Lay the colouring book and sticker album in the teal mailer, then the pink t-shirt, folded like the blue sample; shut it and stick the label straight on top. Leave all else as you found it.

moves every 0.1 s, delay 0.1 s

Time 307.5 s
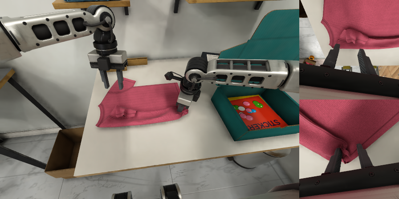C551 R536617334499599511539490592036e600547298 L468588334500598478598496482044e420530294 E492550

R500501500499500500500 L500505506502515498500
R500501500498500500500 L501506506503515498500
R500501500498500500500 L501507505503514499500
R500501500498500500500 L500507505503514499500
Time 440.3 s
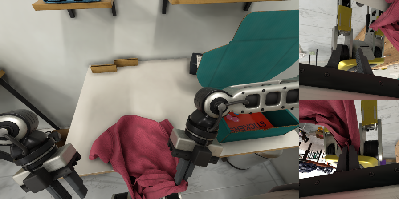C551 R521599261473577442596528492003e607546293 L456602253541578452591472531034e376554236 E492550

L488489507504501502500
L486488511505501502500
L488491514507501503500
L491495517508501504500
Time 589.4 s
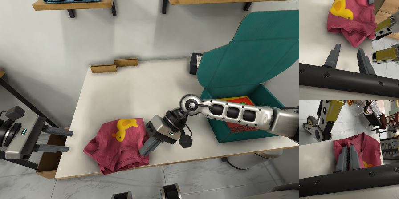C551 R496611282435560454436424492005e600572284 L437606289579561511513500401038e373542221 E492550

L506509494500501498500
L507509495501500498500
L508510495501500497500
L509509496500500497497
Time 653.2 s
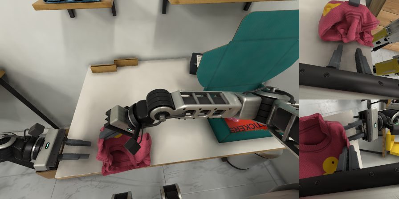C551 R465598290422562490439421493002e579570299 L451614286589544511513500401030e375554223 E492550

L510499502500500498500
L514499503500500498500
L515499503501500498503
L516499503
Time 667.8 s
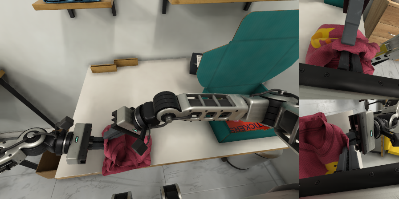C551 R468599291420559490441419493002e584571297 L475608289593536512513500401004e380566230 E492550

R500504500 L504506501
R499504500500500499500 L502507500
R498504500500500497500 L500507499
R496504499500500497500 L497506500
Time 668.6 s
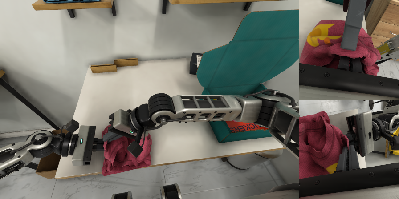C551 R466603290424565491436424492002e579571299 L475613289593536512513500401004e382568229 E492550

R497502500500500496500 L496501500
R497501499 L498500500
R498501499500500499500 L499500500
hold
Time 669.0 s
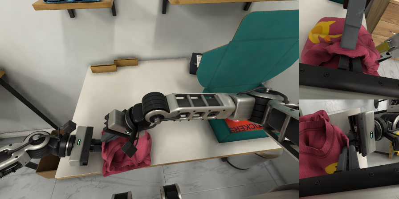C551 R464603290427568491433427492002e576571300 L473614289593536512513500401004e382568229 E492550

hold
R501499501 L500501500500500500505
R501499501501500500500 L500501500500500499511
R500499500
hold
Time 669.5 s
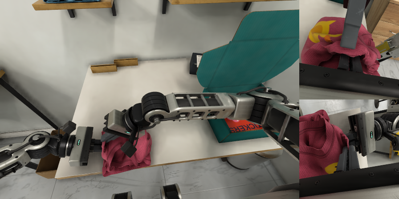C551 R465603290427568491432427492002e576571300 L473614289593535512513500401004e382568229 E492550

hold
hold
hold
hold
L499499499
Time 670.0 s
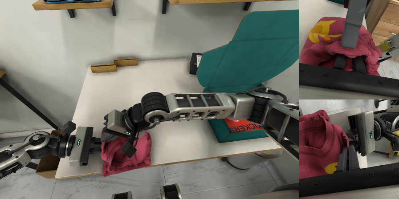C551 R465603290427568491432427491002e576571300 L473614289593535512513500401015e382568229 E492550

R500499500 L497498499
L495497500500500500503
L494498500
L492498499500500501497
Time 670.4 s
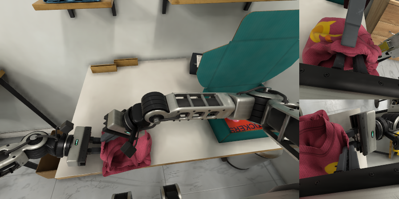C551 R465603290427568491432427491002e576571300 L472613289593535512513500401018e381567228 E492550

L490498499
L489497499
R500500500500500499500 L487498498
L485498498
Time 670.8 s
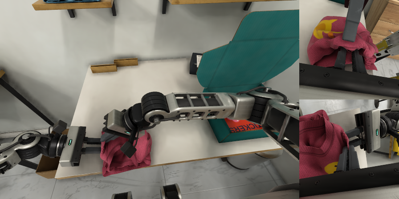C551 R465603290428568491432427491002e576571300 L466612288593536512513500401015e379564226 E492550

R499500500500500498500 L483498498
R499501500500500496500 L483497498500501499503
R499502500501500495500 L482496498
R498504500501500494500 L481495498500500500500
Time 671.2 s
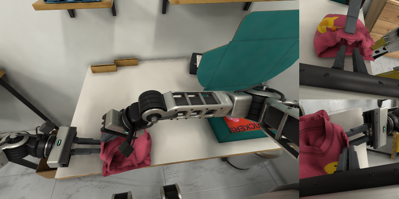C551 R464603290430571492429430491002e575570301 L460611287593535511512500401018e378561224 E492550

R498505500501500492500 L481494498
R498504500501500490500 L484493497
R498505500501500489500 L487494498
R498506500501500488500 L490495499
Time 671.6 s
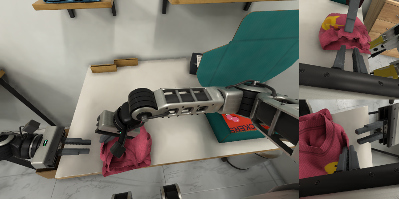C551 R463605290442581493420441490002e566567304 L451608286593536511512500401018e375554221 E492550

R498505499502500488500 L492496499
R498504499502500491500 L495497499
R499504500501500493500 L498499500
R500503500500500495500
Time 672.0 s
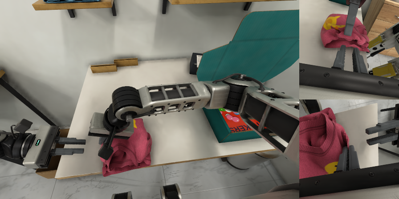C551 R463607290453588495413453489002e560565306 L449606286593536511512500401018e375552221 E492550

R499501500500500497500 L500500500
hold
hold
hold
R500503500500500498500 L498499500501501502500
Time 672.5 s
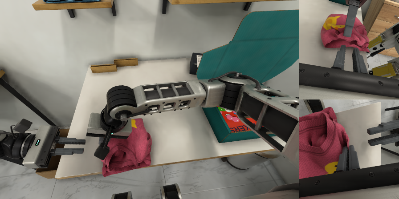C551 R462608290457590495411456489002e557564307 L449606286593535511512500401018e375552221 E492550

R499505500500500496500 L496498499503502503500
R498505501500500496500 L495497499504502504500
R499505501500500496510 L494497499505503505503
R500503501501500497507 L493496499506504507500
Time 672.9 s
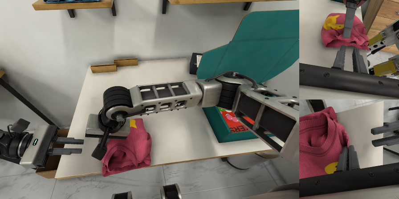C551 R462609290461592495409460489002e554564307 L448606285591539511510504401018e374550220 E492550

R500501501501500499505 L491496498507505508500
R500500500 L491495498507505508500
R500499500500500500509 L490495498508505509500
R501496500 L490495498509506509500
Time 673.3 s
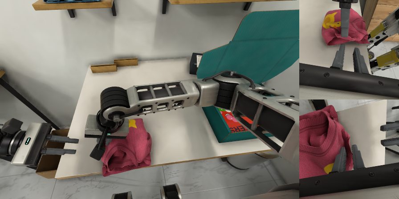C551 R462610290463593496408463489023e553563307 L443603285586550509501516401021e373542219 E492550

R503493500 L490495498509506510504
R505490501 L490495498509506510500
R505487501500500500503 L491495499508506509500
R502487499500500499500 L491496499508507509500
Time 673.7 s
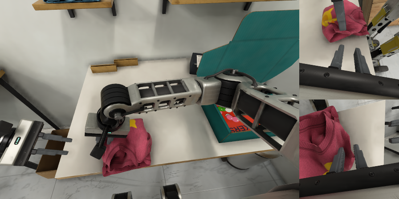C551 R463607291463593496408463489023e554562308 L439602284580560509490528404025e372537218 E492550

R499488499500500497504 L491496498508508509503
R496487498500500496500 L492496498507508509500
R494486497500500496503 L492496498506509508500
R492486496500499495500 L492496498506510508500
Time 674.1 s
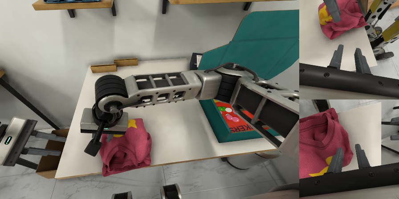C551 R463601290467594496406467489033e549557309 L435599283571570507473537411028e372532217 E492550

R491487495501498494503 L492496498507510508504
R489489493501498495500 L493497498507509508500
R487491492501498496500 L493497499507509508500
R486493492501498497500e478496496 L493496499507510509500
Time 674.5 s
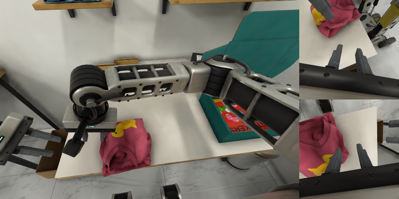C551 R458595287474597496404474486036e539552309 L432598282562578505455541421032e372529217 E492550

R486495492500498497500 L493497498506510509503
R488497493500498497500 L493497498506509508500
R491498495501499498500 L492497499507509508500
R495499497 L492497499506510508500
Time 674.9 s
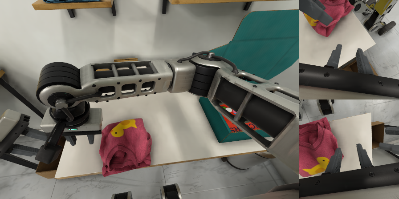C551 R453593284479598496404478483036e533551308 L429596282554584505441542431035e372527216 E492550

L492497498506510508500
L493497498505511508500
L493497497504511508500
L492498497503511508500
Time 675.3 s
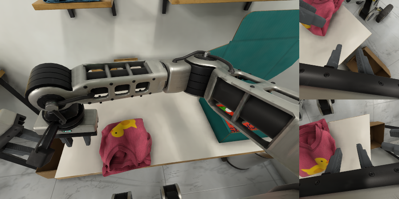C551 R452593284479598497404479483036e531550307 L425595281542591505424538448035e373524215 E492550

L492498497503511508500
L493498497503512507500
L492498497503511507500
L493498497503510507500
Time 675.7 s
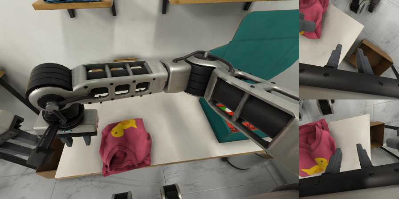C551 R452593284479598496404479483036e531550307 L422594280533594503413532462035e373524215 E492550

L494498497503509506500e500498496
L494499497503508505500
L495499498502507505500
L497499498501505504500
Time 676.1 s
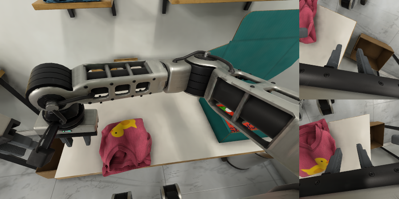C551 R452593284479598496404479483036e531550307 L419593278525597504406525476035e373522214 E492550

L498500499501504502500
L498500499501502501500
hold
hold
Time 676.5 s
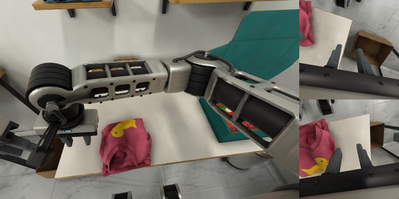C551 R452593284479598496404479483036e531550307 L418593278521598504404521482035e373521214 E492550

hold
B499500502
B498500508
B497500517
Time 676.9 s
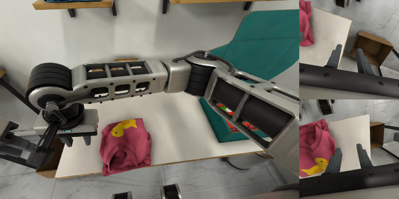C551 R452593284479598496404479483036e531550307 L418593278521598504404521482035e373521214 E492550

B495500527
B493500536
L499500499 B491500543
B490499551
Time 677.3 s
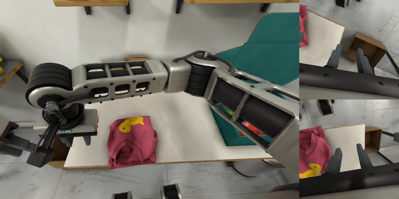C551 R452593284479598496404479483036e532550307 L418593278521598504404521482035e373521217 E492550

B488499558
R500500499500499500500 B487499564
R499500499 L500500499 B486499568
B486499572
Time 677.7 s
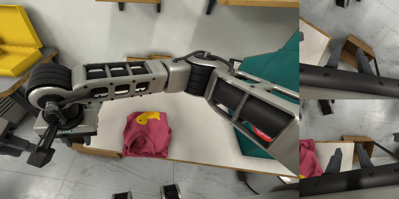C551 R452593283479598496404479482036e533550307 L418593278521598504404521482035e373521218 E492550

B485499576
B485499579
B484499579
B484499579
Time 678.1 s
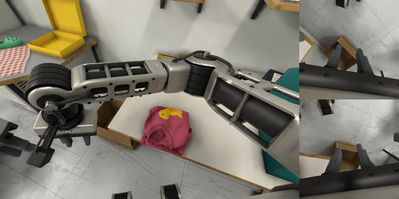C551 R451593283480598496404479482036e533550307 L418593277521598504404521482035e373521219 E492550

B485499578
B485499576
B486499573
B487499568
